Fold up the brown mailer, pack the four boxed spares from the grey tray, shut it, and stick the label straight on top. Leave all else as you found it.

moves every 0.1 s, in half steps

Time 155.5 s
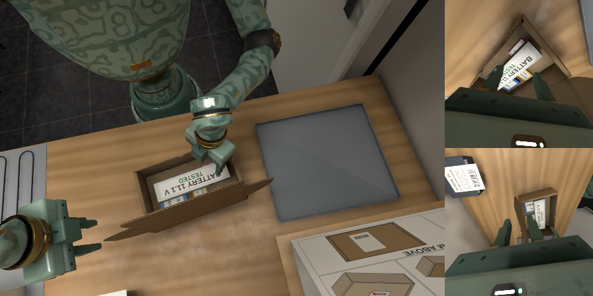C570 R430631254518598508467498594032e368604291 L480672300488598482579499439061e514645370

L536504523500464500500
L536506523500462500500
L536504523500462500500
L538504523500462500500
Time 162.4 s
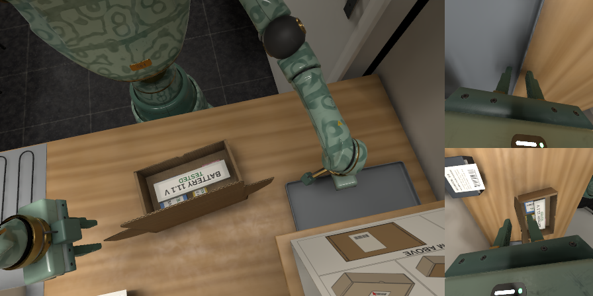C570 R430631254518598508467498594032e368604291 L568693298526597505480500598030e525627360

hold
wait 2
L500454500
L500410502
L498394502
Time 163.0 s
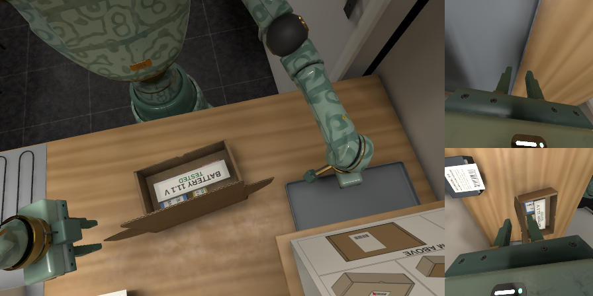C570 R430631254518598508467498594032e368604291 L568684298526597505481500598030e527627362

L498398502500502500500
L494420502500510500500e516490505
L488442501502518500500
L482466501504528502500
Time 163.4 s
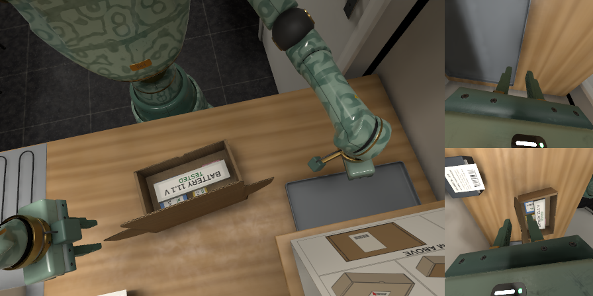C570 R430631254518598508467498594032e368604291 L567668298526596503486501599030e530626364

L478480498502534502500
L476486500502536500500
L476486500502536500500
L476488500502538502500
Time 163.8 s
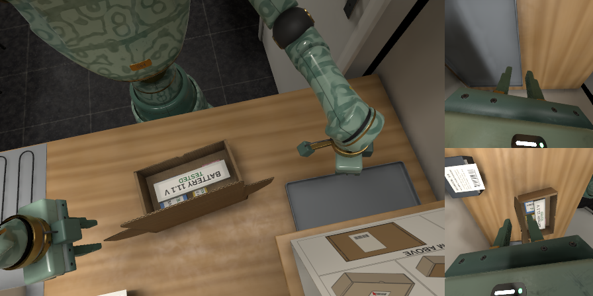C570 R430631254518598508467498594032e368604291 L562663298526597497515499599030e530628367

L478488500502538502500
L478488500504536502500
L476488500504536502500
L474488500502538500500
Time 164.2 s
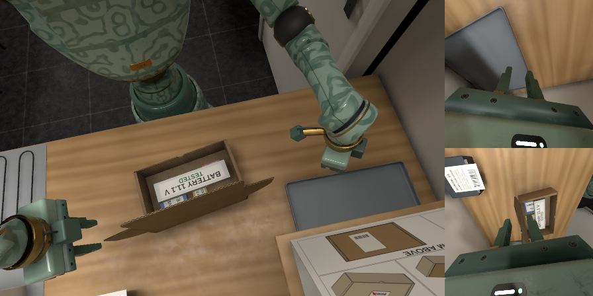C570 R430631254518598508467498594032e368604291 L557660297523597492542498591030e531629369

L476488500502538500500
L478488500502536502500
L476488500502536502500
L476488500502536502500
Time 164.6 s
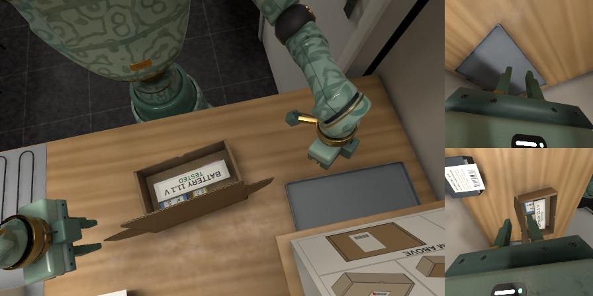C570 R430631254518598508467498594032e368604291 L552658297519597487566497575030e532630372

L476486500502536502500
L476486500502536500500
L476488500502538500500
L476488502502538502500
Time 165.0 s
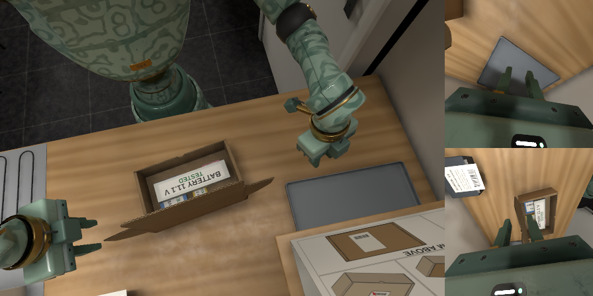C570 R430631254518598508467498594032e368604291 L546655297515597483585496553030e533630373

L476488502502536502500
L476488500502536502500
L476488500502534500500
L486492501500520500500
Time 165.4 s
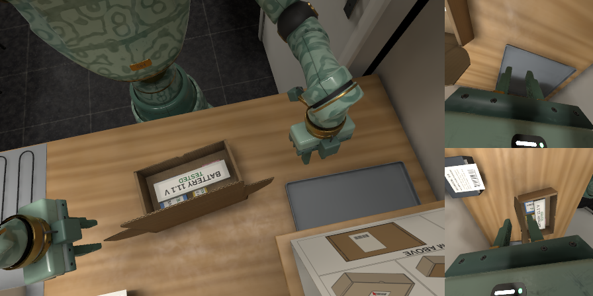C570 R430631254518598508467498594032e368604291 L541653297509598481596497528030e534630373

L494496502
hold
L500498500500500500500
hold
L498498502500502500500
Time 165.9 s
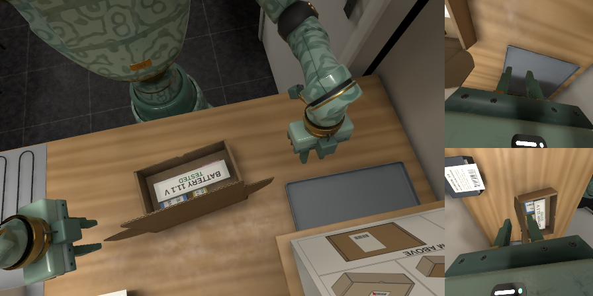C570 R430631254518598508467498594032e368604291 L541652297508598481597497525030e534630373

L490494503500516500500
L480490502502530500500
L476488502502536502500
L476488500502538502500
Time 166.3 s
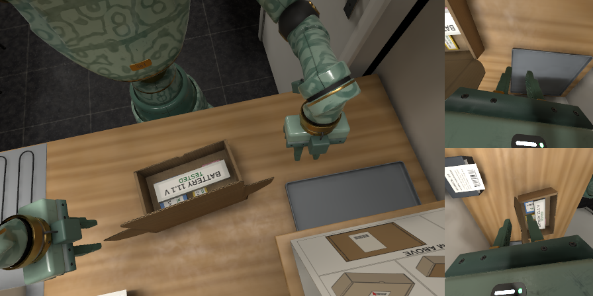C570 R430631254518598508467498594032e368604291 L537650297504598480600497507030e534629373

L476488502502538500500e510486499
L474488502502536500500
L476486502502536502500
L474486502502538502500
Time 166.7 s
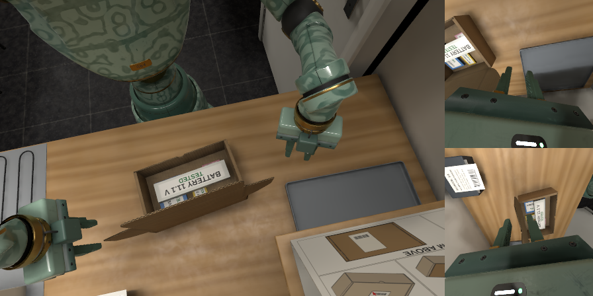C570 R430631254518598508467498594032e368604291 L531647297497598481597498474030e536626372

L476488504502538500500e510482499
L476488504502538500500
L476488504502536502500
L476488502502536502500e510482495
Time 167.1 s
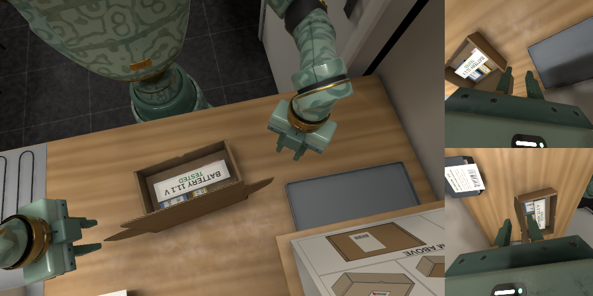C570 R430631254518598508467498594032e368604291 L526645298491598484586499448030e537623371

L476486502502536502500e511478493
L476486504502536502503e503484492
L476488504502538500500e505482492
L476488504502538500500e505480490
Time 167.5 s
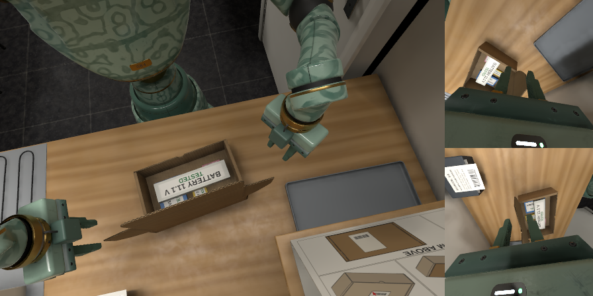C570 R430631254518598508467498594032e368604291 L520642298487599489567500426033e538619370

L476488502502536502500
L478486502502536502500
L478488502502536500500e503478488
L478488496500534500500e501476484
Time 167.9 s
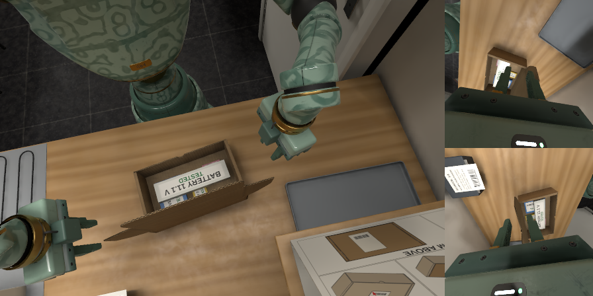C570 R430631254518598508467498594032e368604291 L516640298484599494545501410033e539615367

L486488477500526502500e490478473
L493488455502516502500e477474458
L501486436500508500500
L506488426
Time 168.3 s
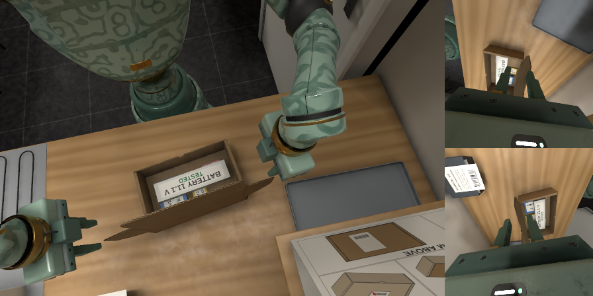C570 R430631254517598508467499594032e368604291 L515637287482598496534503406033e534610358

L504492452
L501496484
hold
hold
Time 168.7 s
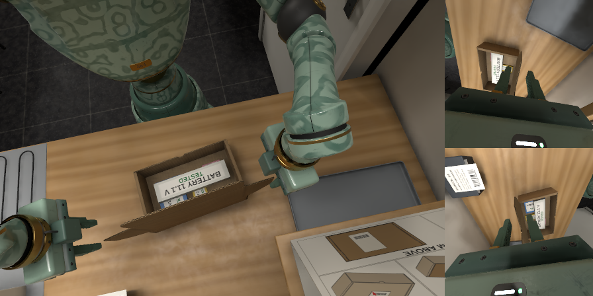C570 R431631254518598508467499594032e368604291 L515637283483598496534502406033e529608353

R502520500500498500500 L494514502500500500500
R504544500500496500500 L488528501
R506552500500496500500 L488534499
R508550503500496500500 L490534499
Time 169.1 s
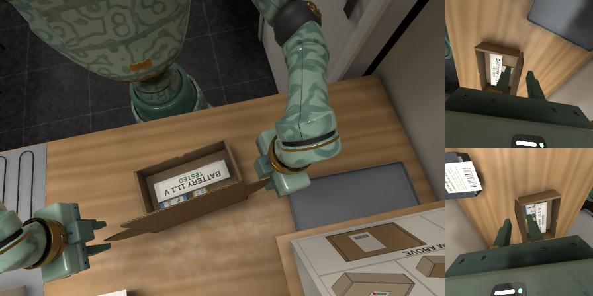C570 R432640254517598508465498594032e369609293 L513643283483598496534502406033e528611353

R508552505 L492536501
R508550507 L494534502
R506528504 L498520500
R502508502
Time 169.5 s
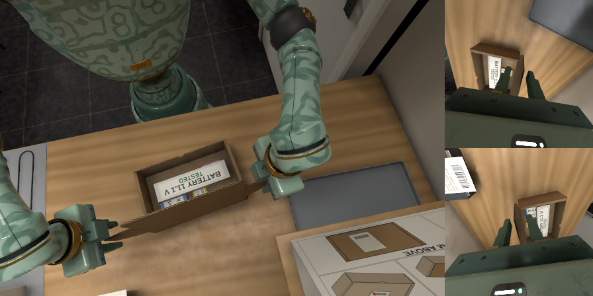C570 R433648254517598509464498593032e371615295 L512649283483598496534502406033e527615354

L498498502
R498498502500500500467 L498498502500502500467
hold
R500498500
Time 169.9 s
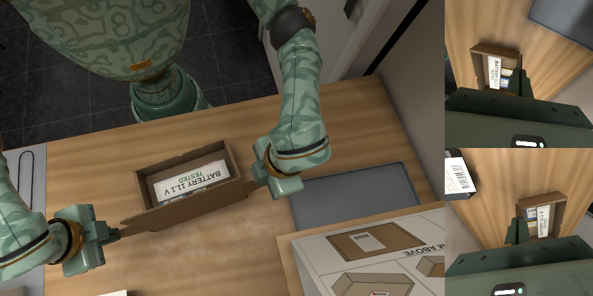C570 R433648255517598508464498593002e371615295 L512649283483598496533502406003e527615354

hold
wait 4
L498498504
L498498504500500500500
hold
